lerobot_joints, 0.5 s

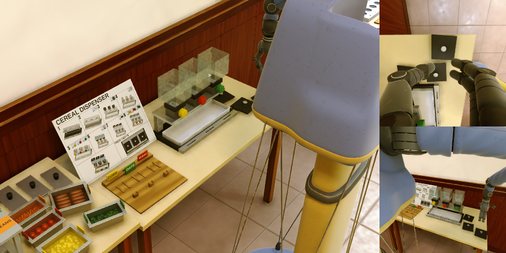R joints 87 75 -125 103 -54 -9 -58, 547 -611 186, -1 0 -100, -99 10 1, 36, tips 0 -30 176, 15 28 178, -15 28 178. Torso joints 946. Base. Camera -559 1402 1522, 50 -62 -60, -78 -63 1
{"j1.pos": 87.4, "j2.pos": 74.8, "j3.pos": -124.5, "j4.pos": 103.4, "j5.pos": -54.4, "j6.pos": -8.6, "j7.pos": -58.2, "grip.pos": 23, "thumb_x.pos": 0.0, "thumb_y.pos": -30.0, "thumb_z.pos": 176.1, "index_x.pos": 15.2, "index_y.pos": 28.3, "index_z.pos": 177.8, "middle_x.pos": -15.2, "middle_y.pos": 28.1, "middle_z.pos": 177.7, "t1.pos": 945.6, "forward.pos": 0.0, "left.pos": 0.0, "turn_left.pos": 0.0}

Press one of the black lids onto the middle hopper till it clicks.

{"j1.pos": 76.1, "j2.pos": 70.2, "j3.pos": -124.0, "j4.pos": 95.0, "j5.pos": -43.4, "j6.pos": -8.5, "j7.pos": -61.5, "grip.pos": 24, "thumb_x.pos": 0.0, "thumb_y.pos": -30.8, "thumb_z.pos": 175.8, "index_x.pos": 15.2, "index_y.pos": 28.6, "index_z.pos": 177.8, "middle_x.pos": -15.2, "middle_y.pos": 28.4, "middle_z.pos": 177.8, "t1.pos": 946.1, "forward.pos": 0.0, "left.pos": 0.0, "turn_left.pos": 0.0}
